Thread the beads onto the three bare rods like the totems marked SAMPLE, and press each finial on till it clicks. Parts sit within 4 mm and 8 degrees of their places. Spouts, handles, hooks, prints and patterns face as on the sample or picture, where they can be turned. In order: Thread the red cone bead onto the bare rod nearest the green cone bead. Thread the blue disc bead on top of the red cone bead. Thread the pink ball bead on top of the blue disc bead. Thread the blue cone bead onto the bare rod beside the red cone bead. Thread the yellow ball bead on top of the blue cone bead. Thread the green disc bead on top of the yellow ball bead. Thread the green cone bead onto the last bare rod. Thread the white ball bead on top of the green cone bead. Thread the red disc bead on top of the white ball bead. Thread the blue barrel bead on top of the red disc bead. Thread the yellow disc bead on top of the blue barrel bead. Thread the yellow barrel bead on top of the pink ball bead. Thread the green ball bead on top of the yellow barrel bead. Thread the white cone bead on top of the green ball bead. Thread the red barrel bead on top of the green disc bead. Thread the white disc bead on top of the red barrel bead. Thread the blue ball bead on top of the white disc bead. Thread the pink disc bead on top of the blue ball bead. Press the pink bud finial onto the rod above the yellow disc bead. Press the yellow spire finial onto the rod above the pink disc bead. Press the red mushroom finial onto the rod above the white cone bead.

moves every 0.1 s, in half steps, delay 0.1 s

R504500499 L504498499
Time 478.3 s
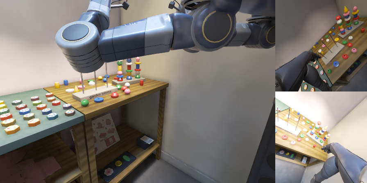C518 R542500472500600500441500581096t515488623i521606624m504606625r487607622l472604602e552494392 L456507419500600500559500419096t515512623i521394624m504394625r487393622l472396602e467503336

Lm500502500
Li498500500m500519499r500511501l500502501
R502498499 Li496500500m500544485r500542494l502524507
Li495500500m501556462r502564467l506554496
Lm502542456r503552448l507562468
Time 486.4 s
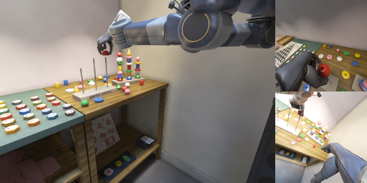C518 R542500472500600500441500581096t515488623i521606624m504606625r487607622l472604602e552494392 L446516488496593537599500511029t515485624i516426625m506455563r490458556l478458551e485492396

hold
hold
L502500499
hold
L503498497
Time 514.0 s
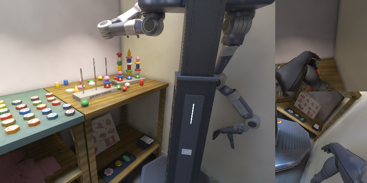C518 R642657449500600500436500577096t515488623i521606624m504606625r487607622l472604602e618552457 L489488574522588543588501453058t515503624i515404625m506457574r490460566l479461559e449482491

hold
hold
hold
hold
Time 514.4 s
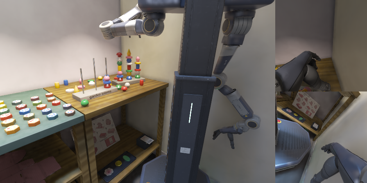C518 R643656448500600500438500578096t515488623i521606624m504606625r487607622l472604602e619552458 L491487575523587543587501451058t515503624i515404625m506457574r490460566l479461559e450482497

hold
hold
hold
hold
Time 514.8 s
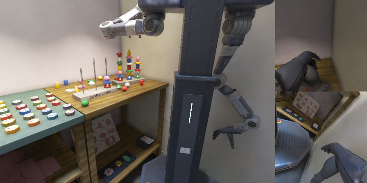C518 R643657449500600500438500578096t515488623i521606624m504606625r487607622l472604602e619552459 L491488576523588543587501451058t515503624i515404625m506457574r490460566l479461559e451482497

R501500498 L501498496
Le495480490
Le491452476
Le490438470
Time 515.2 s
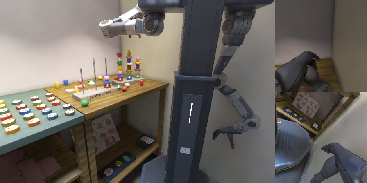C518 R643657449500600500438500578096t515488623i521606624m504606625r487607622l472604602e619552459 L491488576523587543587501451058t515503624i515404625m506457574r490460566l479461559e450480496

Le493438469
Le497440470
Le501452477
hold
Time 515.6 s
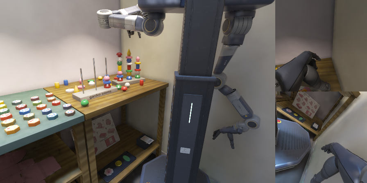C518 R643657449500600500438500578096t515488623i521606624m504606625r487607622l472604602e619552459 L491488576522588543587501451058t515503624i515404625m506457574r490460566l479461559e449467490

hold
hold
hold
L505494489
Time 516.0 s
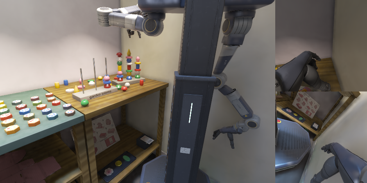C518 R643657449500600500438500578096t515488623i521606624m504606625r487607622l472604602e619552459 L491488576523587543587501451058t515503624i515404625m506457574r490460566l479461559e449464488

L513492485
L528506490
L548526500
L564550509500498500500e519502554
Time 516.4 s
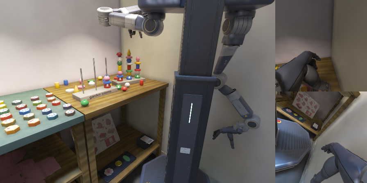C518 R643657449500600500438500578096t515488623i521606624m504606625r487607622l472604602e619552459 L495489575523587543587501451058t515503624i515404625m506457574r490460566l479461559e449464489

L571564515e524508564
L561570519502498499500e526518560
L544570520e523524549
L519566518
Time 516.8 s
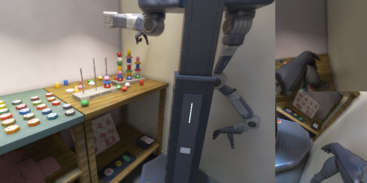C518 R643657449500600500438500578096t515488623i521606624m504606625r487607622l472604602e619552459 L509503579522587544588501453058t515503624i515404625m506457574r490460566l479461559e454466502

L495562517500498500500
L469558518
L449554518501498498500e482528471
L428552516e477524458
